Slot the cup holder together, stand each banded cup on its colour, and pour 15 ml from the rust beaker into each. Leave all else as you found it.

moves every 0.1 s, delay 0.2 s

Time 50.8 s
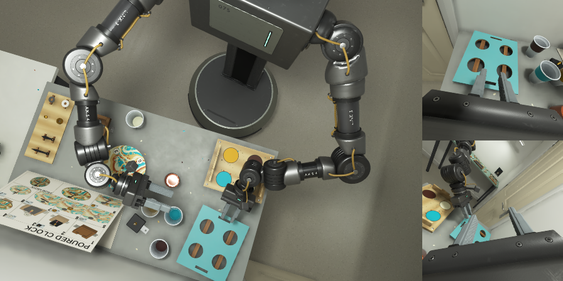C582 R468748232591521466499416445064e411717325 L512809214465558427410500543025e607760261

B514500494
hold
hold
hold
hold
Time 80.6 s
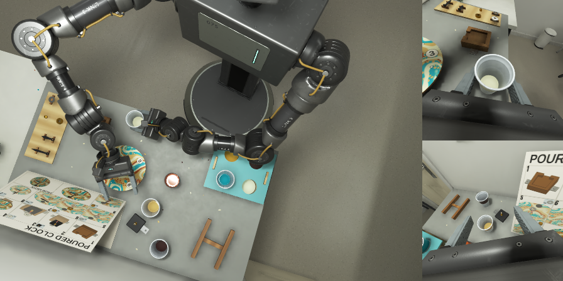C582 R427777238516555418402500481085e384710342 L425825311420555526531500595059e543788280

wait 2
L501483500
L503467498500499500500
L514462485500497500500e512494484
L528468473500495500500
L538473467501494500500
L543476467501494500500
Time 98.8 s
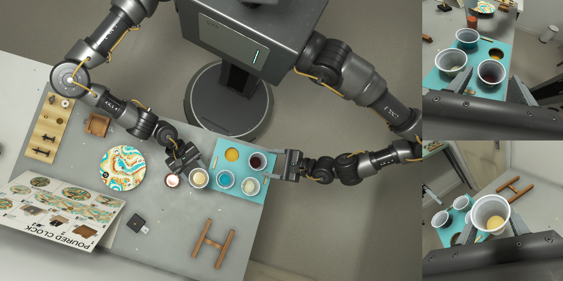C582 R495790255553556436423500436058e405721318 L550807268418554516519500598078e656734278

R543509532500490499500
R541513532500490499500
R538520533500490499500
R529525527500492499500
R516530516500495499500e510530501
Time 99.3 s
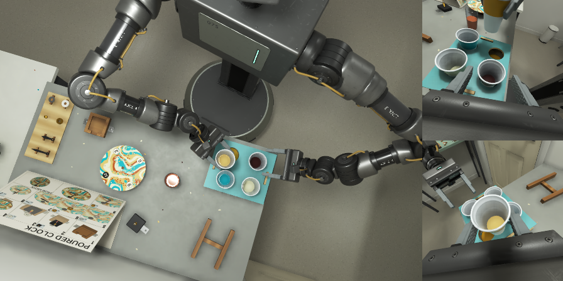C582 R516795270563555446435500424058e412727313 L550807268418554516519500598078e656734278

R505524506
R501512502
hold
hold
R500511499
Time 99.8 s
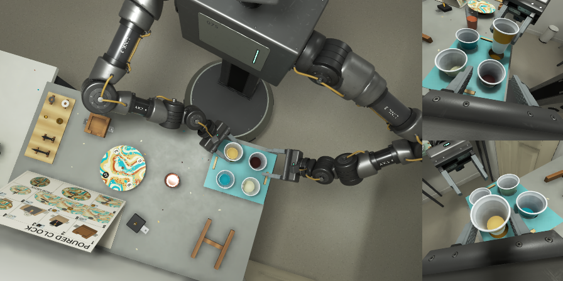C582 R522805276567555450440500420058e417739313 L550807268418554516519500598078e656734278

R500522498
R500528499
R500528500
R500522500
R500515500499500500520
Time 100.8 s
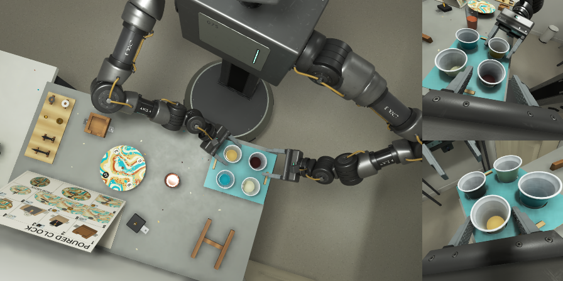C582 R522820275567554449440500420078e419752317 L550807268418554516519500598078e656734278

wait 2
R491481507
R479465512500501500500
R464467510500504500500
R454481505500507499500
R448492499499510499500e464491528
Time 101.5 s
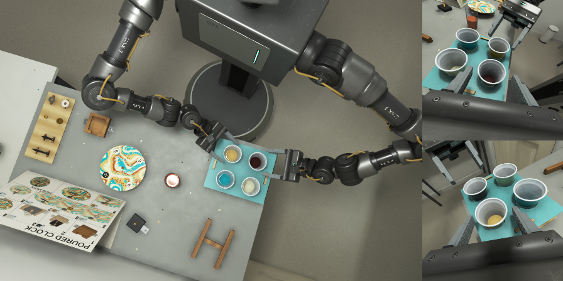C582 R516811278566554448439500421078e413747319 L551807268418554516519500598078e656734278

R446498496499511499500e466496532
R446500495499511499500e466505541
R445501495499512500500e468506543
R444501496499512500500e473501539
R444501496499512499500e476495535
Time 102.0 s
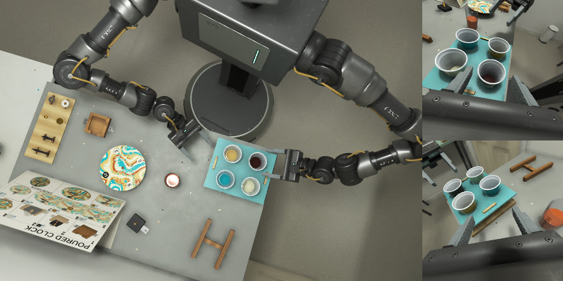C582 R489808277556553436425500434078e394743334 L550807268418554516519500598078e656734278

R444501496499511499500
R445501495499511499500
R445501495499512500500
R445501496499512500500
R445500497499511499500e488491526
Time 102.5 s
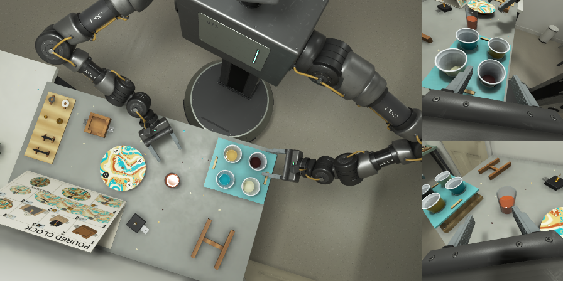C582 R459808275542551425413500451078e382742353 L550807268418554516519500598078e656734278

R447500497499511499500
R467500498
R488500499500503500500
hold
hold
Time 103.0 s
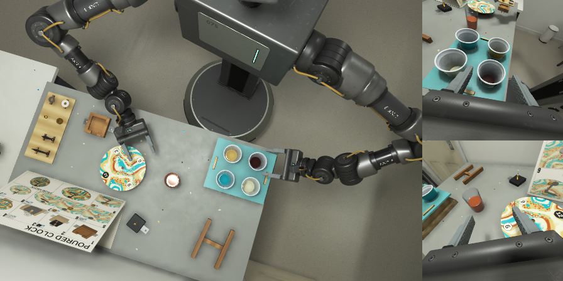C582 R436808273530550419406500465078e376738366 L550807268418554516519500598078e656734278

hold
B500500505
B500500519
R501500500 L501500500 B500500537
B500500550
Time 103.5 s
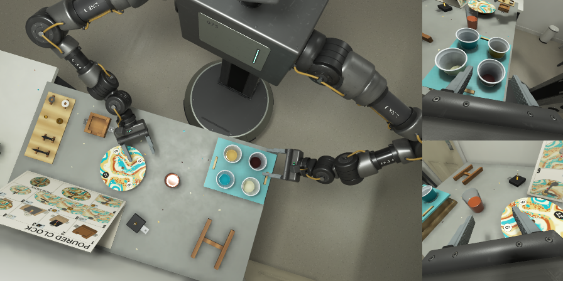C582 R438808271531550419407500464078e377738363 L552807269417554514517500599078e658734280

R503499498 L503500500 B500500554
B500500550
B500500536
B500500517
R497501502 L497500500
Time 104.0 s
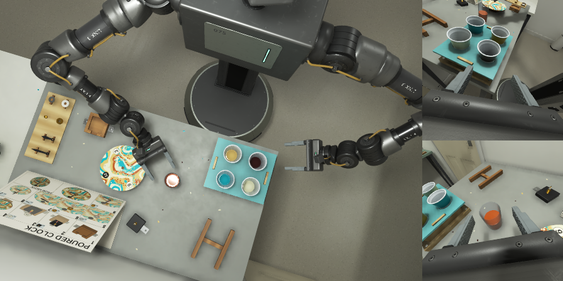C582 R460808256545550426415500448078e382738335 L572807275416554499499500600078e674733305

hold
hold
hold
hold
R506516494
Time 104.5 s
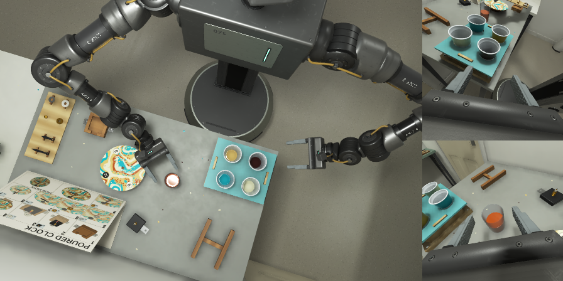C582 R459808256546550426415500448078e382738334 L572807275416554499499500600078e674734306

R510532488500500500496
R512535486
R511530487500500501496
R510523489500499501496
R507515491500500500496
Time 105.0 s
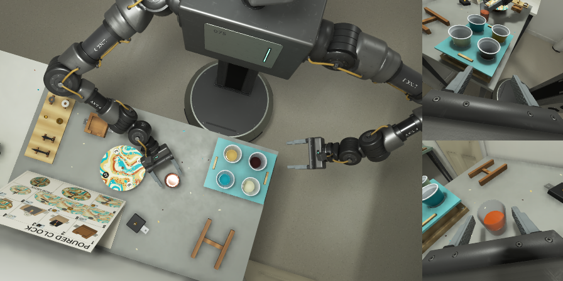C582 R464821251546550426415500447074e389748328 L572807275416554499499500600078e674734306

R503507495
R501503499500500500496
R500500500
R500500500500500500496
hold
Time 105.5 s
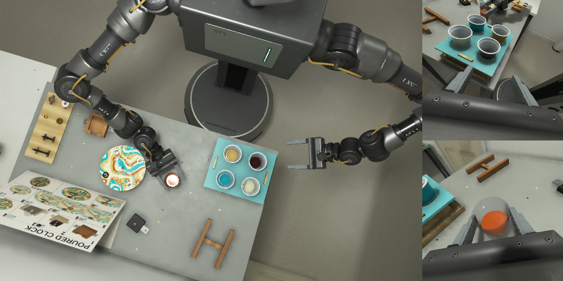C582 R466826248546550427415500447066e392751326 L572807275416554499499500600078e674734306

R500500500500500500496
hold
R500500500500500500496
hold
R500500500500500500496
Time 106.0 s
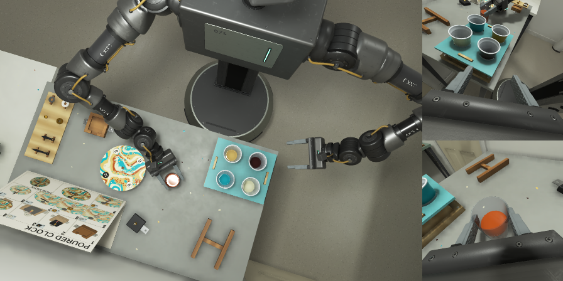C582 R466826248546550427415500447056e392751326 L572807275416554499499500600078e674734306

hold
R500500500500500500496
hold
R500500500500500500505
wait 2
R500485500e496489498 L496495495501503506511
R502471501e492480498 L491491489501506512523
R514462502500499500500e494477494 L489489486501507515500
R528461504 L489489486501507515532
R539461505500498500500 L490489486501507515500
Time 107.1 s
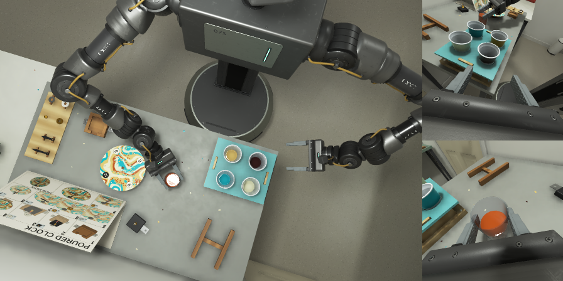C582 R466818248546550427415500447056e390745325 L570805272411545504504499600085e672739304

R544465505500497499500 L490489487502507515500
R548470505499497499500 L490489487502507515500
R551474505499497500500e523493471 L490489487501506514500
R553481506500496500500e529494468 L494493492500504508500
R555486506500495500500e534497468 L498497497500501503500
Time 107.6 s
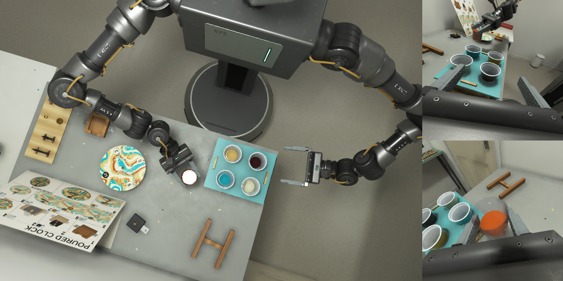C582 R488800251549550428417500444056e397740314 L564799265403519517517499599110e665751299

R556492507500495500500e538502470
R553496508500496500500 L500500501500500500500
R534499505500497500500 L500500501
hold
hold
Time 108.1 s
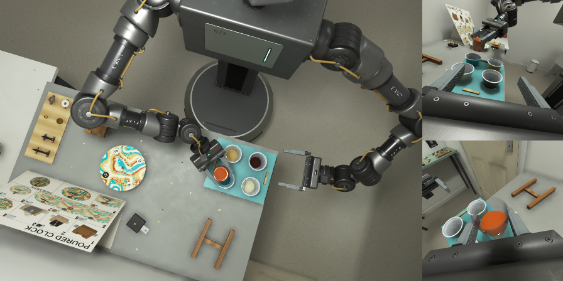C582 R516795254554550432422500437056e414740300 L563798263403514519519500598110e664752298

hold
R499499501
hold
hold
R501499500 L501501500
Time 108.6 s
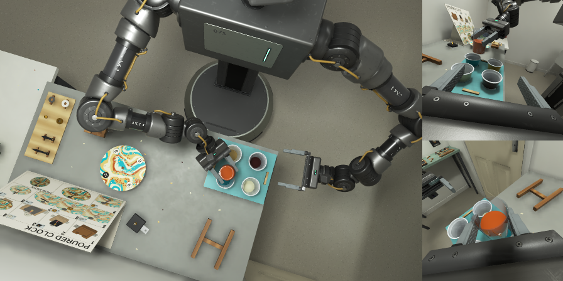C582 R517795254555550433422500437056e414740300 L563798263403514519519500598110e664752298

hold
hold
hold
R500500500
hold
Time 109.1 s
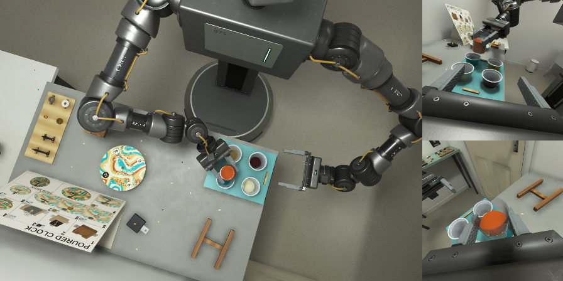C582 R517795254555550433422500437056e415740300 L563798263403514519519500598110e664752298

R500501501503500500500
R500502503508500499500
R500502505513500498500
R501501507516500497500
R501501508518500496500
R501502508519500496500
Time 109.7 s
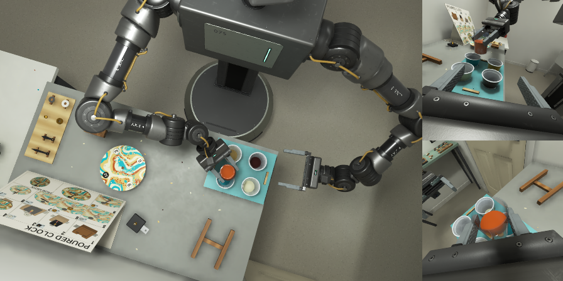C582 R517796256556557440423510438056e415736298 L563798263403514519519500598110e664752298

R501502507519500497500
R501503508519500497500
R501503507519500497500e505486495
R501502507519500497500e504488496
R501502506519500496500e504492497
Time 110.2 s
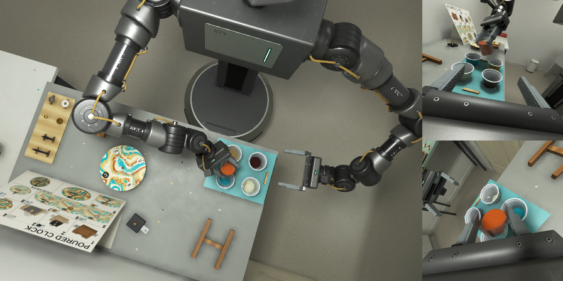C582 R518797260560570462424536446056e417727295 L563798263403514519519500598110e664752298

R501501504518500496500
R500501503518500496500
R500501502518500496500
R500503502519500497500
R500504502519500497500
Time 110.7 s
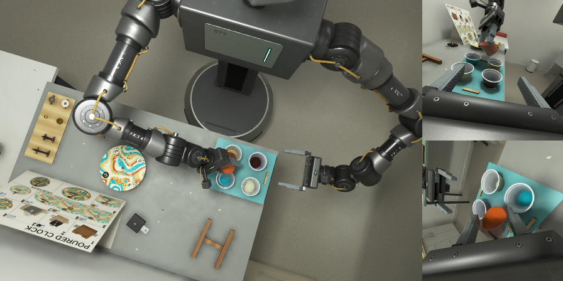C582 R518798262566575489428558463056e420723294 L563798263403514519519500598110e664752298

R500504501518500496500
R500504500518500496500
R500503500514500497500
R500501500507500499500
R500500500502500500500
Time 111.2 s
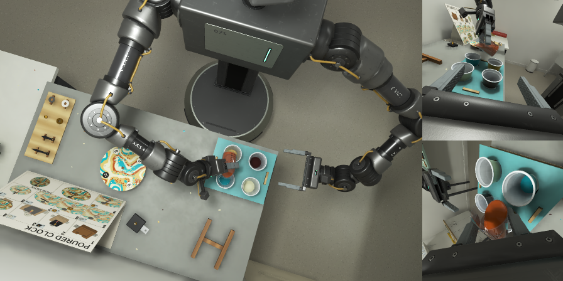C582 R519800263570570513432571484056e424727292 L563798263403514519519500598110e664752298

hold
hold
hold
hold
hold
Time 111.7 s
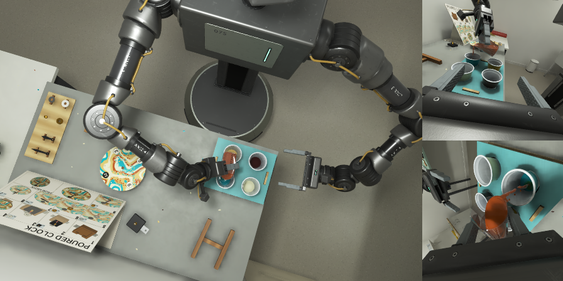C582 R519801263570570514431571486056e425727292 L563798263403514519519500598110e664752298

hold
hold
hold
hold
hold
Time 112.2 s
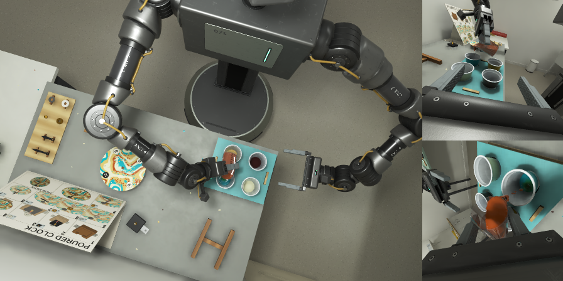C582 R519801263570570514431571486056e425727292 L563798263403514519519500598110e664752298

hold
hold
hold
R500499501496500501500
R500497501489500502500
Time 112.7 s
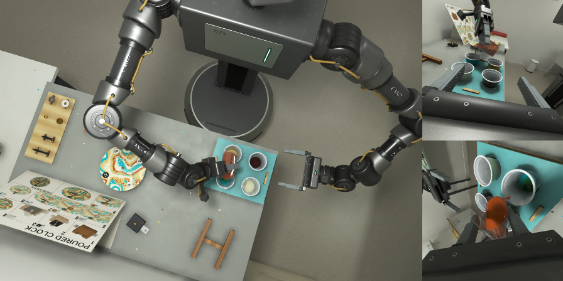C582 R519801262570570514431571486056e425727292 L563798263403514519519500598110e664752298

R499495500483500503500
R499494500481500503500
R500495500481500503500
R500496499482500504500
R500497498482500504500e497494501
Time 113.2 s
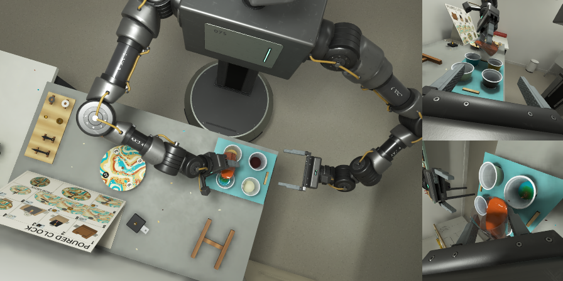C582 R519799262567574496429563469056e421725293 L563798263403514519519500598110e664752298

R499498497482500504500
R499498497482500503500
R498498496481500503500
R498497495481500503500
R498496494482500504500
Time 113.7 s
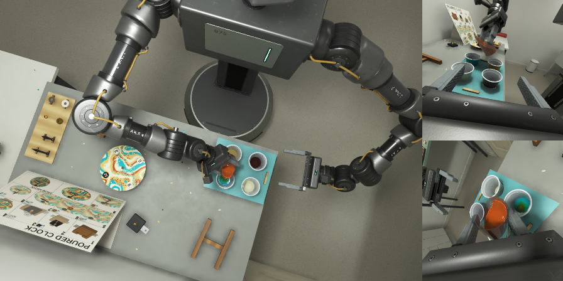C582 R518798261562573471425544451056e419723294 L563798263403514519519500598110e664752298

R499496493482500504500
R500497492481500503500e497514504
R499498492481500503500
R498498493481500503500
R498498494483500503500
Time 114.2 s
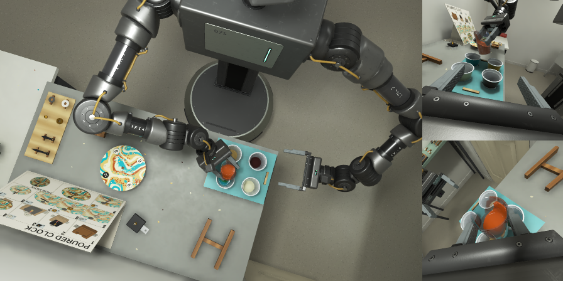C582 R518796257557563448423520440056e417728296 L563798263403514519519500598110e664752298

R498498495485500503500
R499498496489500502500
hold
hold
hold
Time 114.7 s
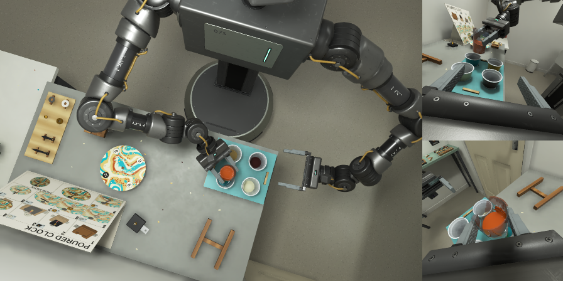C582 R517795254554550433422500437056e415740300 L563798263403514519519500598110e664752298

hold
hold
R499499501
hold
hold
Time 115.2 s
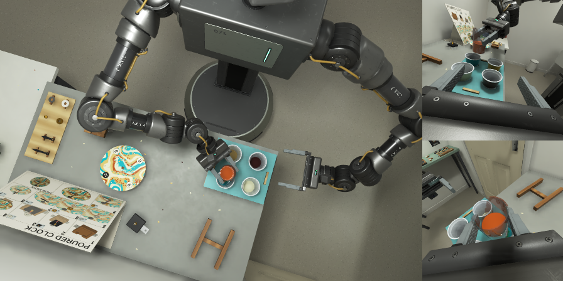C582 R517795254555550433422500437056e414740300 L563798263403514519519500598110e664752298

R499500500
hold
hold
hold
hold
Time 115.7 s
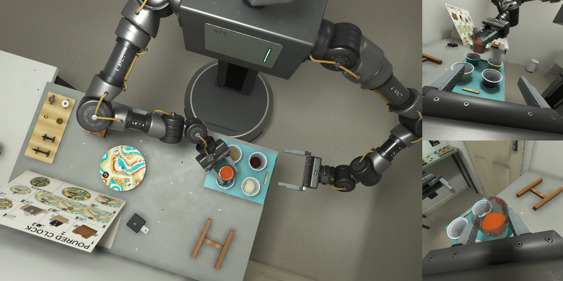C582 R517795254555550433422500437056e414740300 L563798263403514519519500598110e664752298

hold
hold
hold
hold
hold
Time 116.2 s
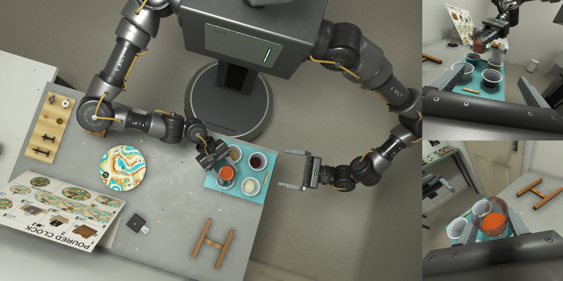C582 R517795254555550433422500437056e414740300 L563798263403514519519500598110e664752298

R501500501501500500500
R502501502504500499500
R506502503510500498500
R511502503516500497500
R517500502519500497500
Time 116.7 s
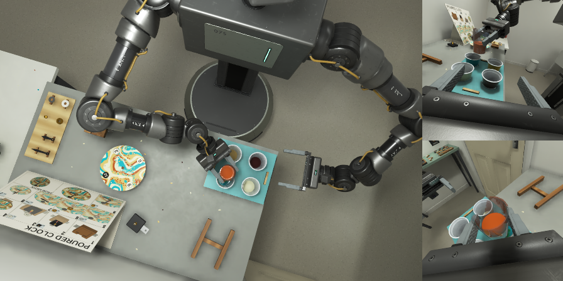C582 R517796255555553435422504437056e415740300 L563798263403514519519500598110e664752298

R521500501519500497500e525476482
R525502500519500497500e527481483
R527504500519500496500e530487485
R527504500519500496500e528494488
R526504499519500497500e527498490
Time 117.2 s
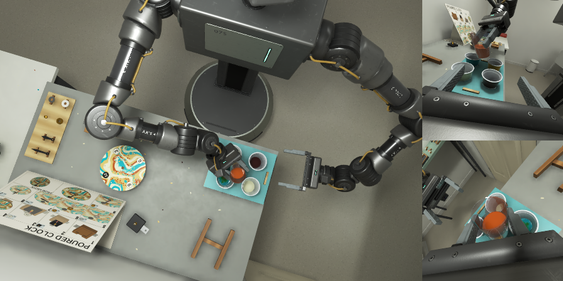C582 R529797255559569458424532444056e428728290 L563798263403514519519500598110e664752298

R524502499518500497500e524499492
R521501499518500496500e523499493
R515500500519500496500
R510499500519500496500
R504501501518500496500
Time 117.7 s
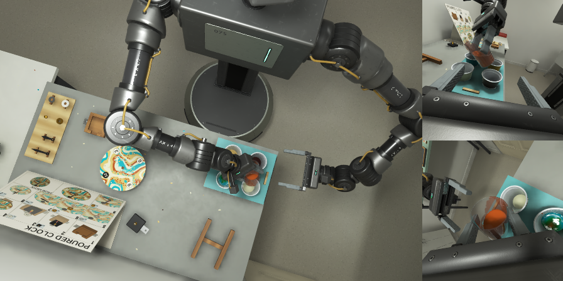C582 R541798255564575483426553458056e440727286 L564798263403514519519500598110e664752298

R501504501518500496500
R500505501518500496500
R500506501519500497500
R500506500519500497500
R500505500517500497500
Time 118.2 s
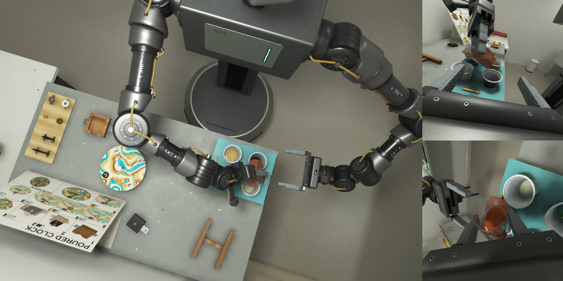C582 R542800255569573506430568477056e444730286 L563798263403514519519500598110e664752298

R500502500510500498500
R499500500504500499500
hold
hold
R500500501
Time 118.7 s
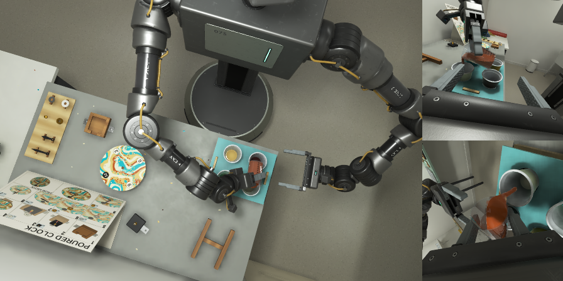C582 R542802255571567520433573492056e450733285 L563798263403514519519500598110e664752298

hold
hold
hold
hold
hold
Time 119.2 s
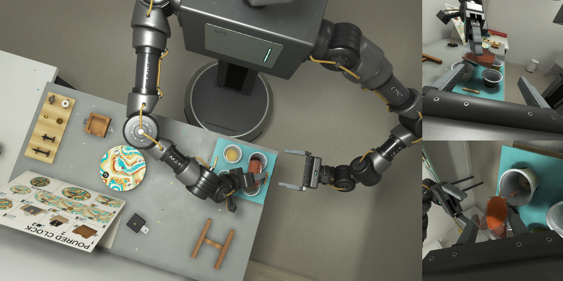C582 R542802255571567520433573492056e450733285 L563798263403514519519500598110e664752298

hold
hold
hold
hold
hold
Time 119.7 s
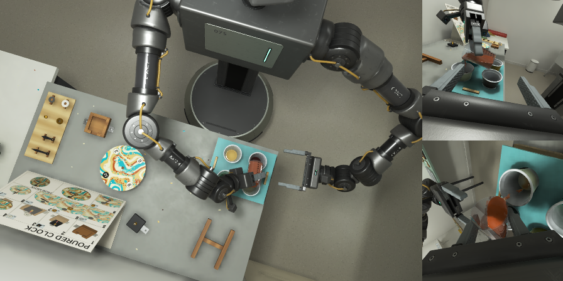C582 R542802255571567520433573491056e450733285 L563798263403514519519500598110e664752298

R500499500499500500500
R500498500492500501500
R500496501485500503500
R499494501482500504500
R499492500482500504500
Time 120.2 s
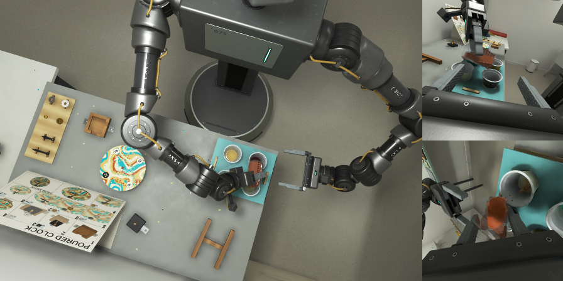C582 R542801255570570515432572486056e449733286 L563798263403514519519500598110e664752298

R500493500482500503500
R500495499482500503500
R499496498481500503500
R499498498481500504500
R499498497482500504500
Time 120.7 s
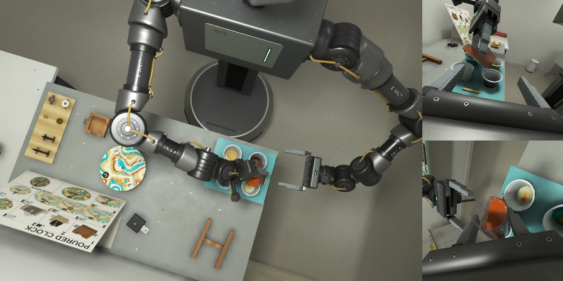C582 R542798255565575490427559464056e442729286 L563798263403514519519500598110e664752298

R499497496482500503500e498496500
R498496495482500503500
R499495494481500503500
R499495493481500504500
R499497493482500504500
